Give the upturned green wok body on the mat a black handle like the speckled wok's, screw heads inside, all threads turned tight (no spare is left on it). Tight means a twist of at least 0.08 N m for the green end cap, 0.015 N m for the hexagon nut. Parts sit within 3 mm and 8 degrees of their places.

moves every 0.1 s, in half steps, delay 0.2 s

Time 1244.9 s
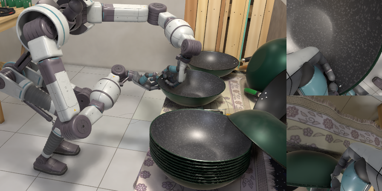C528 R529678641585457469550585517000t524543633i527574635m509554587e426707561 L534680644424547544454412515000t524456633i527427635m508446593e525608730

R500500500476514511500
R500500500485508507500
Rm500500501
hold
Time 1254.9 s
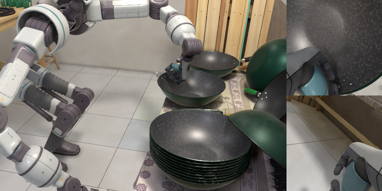C528 R459797522514599504594486531004t524541633i527576635m509554593e358660499 L540675647431545556445417500002t524458633i527426635m508446593e526596720

R533500593500474502500
R533498591500474500500
R531498592502474500500
R529498584502476502500
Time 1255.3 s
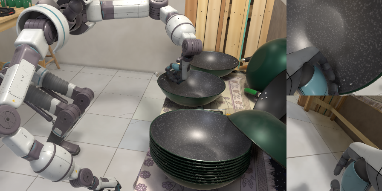C528 R466797543512599506587486548004t524541633i527576635m509554593e371661497 L540675647431545556445417500002t524458633i527426635m508446593e526596720

R520500551500484502500
R508500519
hold
hold
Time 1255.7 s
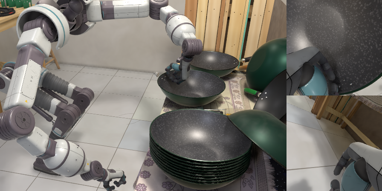C528 R470797555511599508580487558004t524541633i527576635m509554593e381661497 L540675647431545556445417500002t524458633i527426635m508446593e526596720

R498490513500488500500
R497482525498474502500
R495478527495468503500e567458480
R493478526495468503500
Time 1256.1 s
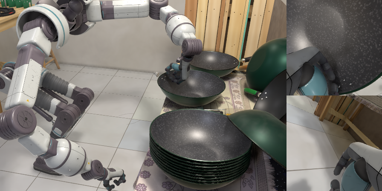C528 R470795558510599508575487565004t524541633i527576635m509554593e387658495 L540675647431545556445417499002t524458633i527426635m508446593e526596720

R491478528497468505500
R495476527495468505500e576456493
R496476529495466505500e577458497
R494476532495466505500e582458500
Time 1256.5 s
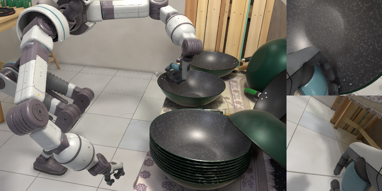C528 R468790564507600506555492583004t524541633i527576635m509554593e401649492 L540675647431545556445417499002t525458633i527426635m508446593e526596720

R494478530495468505500e584456504
R496476529495466505500e587456509
R495476527495466505500e586458513
R496476529495466505500e585458518
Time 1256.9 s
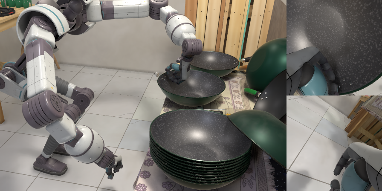C528 R467785570504600504535495593004t524541633i527576635m509554593e417640493 L540675647431545556445417499002t524458633i527426635m508446593e526596720

R496476531495466505500e586460524
R496478531495468505500e583462526
R496484521496478503500e559474521
Re527488511
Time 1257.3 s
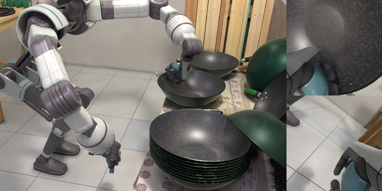C528 R466780577501600500511499599004t524541633i527576635m509554593e434632497 L540675647431545556445417499002t524458633i527426635m508446593e526596720

hold
hold
hold
hold
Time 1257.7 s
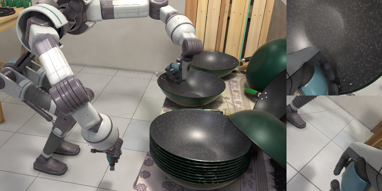C528 R465779578500600500508500600004t524541633i527576635m509554593e437630498 L540675647431545556445417500002t524458633i527426635m508446593e526596720

R506506499502514500500
R512512498504528497500
R511516496504534497500
R513516495504536497500
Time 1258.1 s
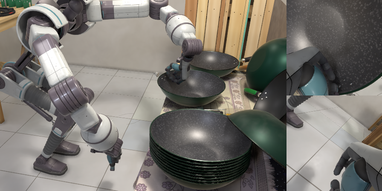C528 R467781577501600501517499598004t524541633i527576635m509554593e433633497 L540675647431545556445417500002t524458633i527426635m508446593e526596720

R513516495503536495500
R513514495501536496500
R513514495503536495500
R513514495503536495500
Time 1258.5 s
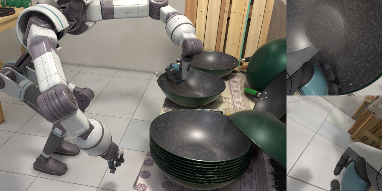C528 R470784576503600502546497589004t524541633i527576635m509554593e424639495 L540675647431545556445417500002t524458633i527426635m508446593e526596720

R511516496503534495500
R514514497503534495500
R511514496501536496500
R513514495501536496500
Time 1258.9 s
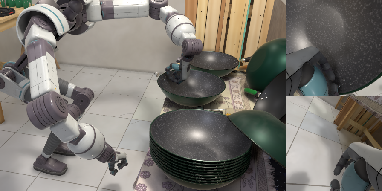C528 R473787575505600503565494576004t524541633i527576635m509554593e413647494 L540675647431545556445417500002t524458633i527426635m508446593e526596720

R511514496503534495500e456538505
R511516496503534495500
R514514497503536495500
R514514497503536495500
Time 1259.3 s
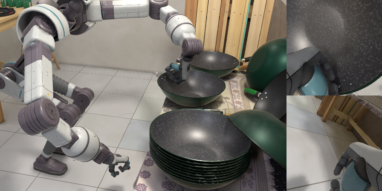C528 R476791574508600503584491554004t524541633i527576635m509554593e405654495 L540675647431545556445417500002t524458633i527426635m508446593e526596720

R511514496501534496500
R513516495501534496500
R514514497501536496500e489530516
R512514500501536496500
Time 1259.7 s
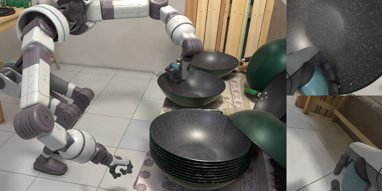C528 R479794572511599503595489530004t524541633i527576635m509554593e399661498 L540675647431545556445417500002t524458633i527426635m508446593e526596720

R514514499501534496500
R514516497502532498500
R508510498502520498500
R500504500500508498500
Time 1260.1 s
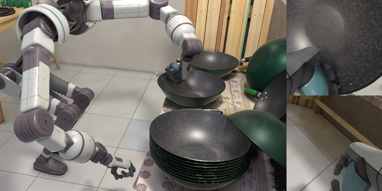C528 R482797572513599501599487508004t524541633i527576635m509554593e398668502 L540675647431545556445417500002t524458633i527426635m508446593e526596720

hold
hold
R490500459500504500500e487484488
R480500418500512500500e471470477
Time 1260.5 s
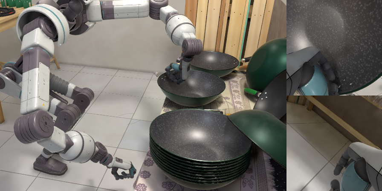C528 R482797572514599501599486504004t524541633i527576635m509554593e397669502 L540675647431545556445417500002t524458633i527426635m508446593e526596720

R473500397500514500500e462466473
R472500402500514500500e461468477
R474500401500514500500e463468479
R476500401500514500500e466470482
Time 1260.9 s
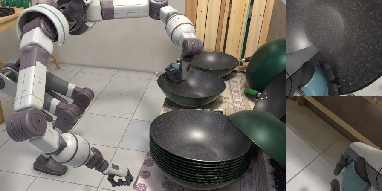C528 R477797552514599500599486495004t524541633i527576635m509554593e390662497 L540675647431545556445417499002t524458633i527426635m508446593e526596720

R472502402500514500500e468472484
R474500401500516500500e471472485
R474500401500516500500e475474487
R474500401498514500500e475474489
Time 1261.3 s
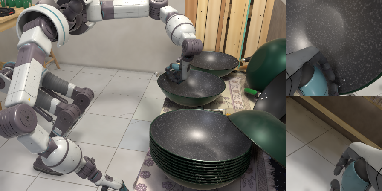C528 R471797531514599498598486484004t524541633i527576635m509554593e383656494 L540675647431545556445417500002t524458633i527426635m508446593e526596720

R474500401498514500500e478476490
R472500402500514500500e480480490
R473500404500514500500e482482491
R476500401498516500500e484484493
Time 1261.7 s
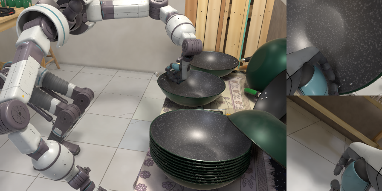C528 R465797509513599497596486474004t524541633i527576635m509554593e378650492 L540675647431545556445417500002t524458633i527426635m508446593e526596720

R474500401498516500500e487486495
R472500402500514500500e487488496
R476498401500514500500e489490498
R476500409498514500500e491494498
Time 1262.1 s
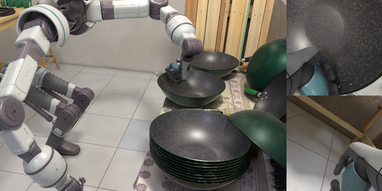C528 R459797488513599495592486464004t524541633i527576635m509554593e375647490 L540675647431545556445417500002t524458633i527426635m508446593e526596720

R483502444
R494500481
hold
R500500500500502500500
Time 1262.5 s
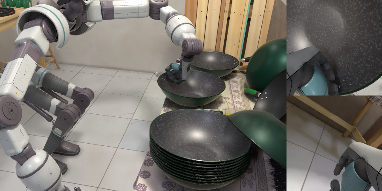C528 R456797475513599494590486458004t524541633i527576635m509554593e373646490 L540675647431545556445417500002t524458633i527426635m508446593e526596720

hold
R500500502
hold
R502498508 L502496498
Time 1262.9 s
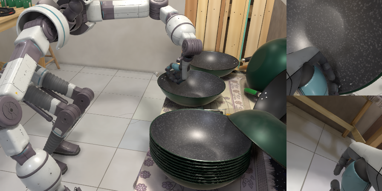C528 R456797475513599494589486457004t524541633i527576635m509554593e373646490 L540675647431545556445417500002t524458633i527426635m508446593e526596720

R502496542500502502500 L514482489e500468480
R502492581500506502500 L527464482e500450467
R500488602498508502500 L530450488497500496500e498456482
R498490604499508504500 L522450500493500493500e495466513
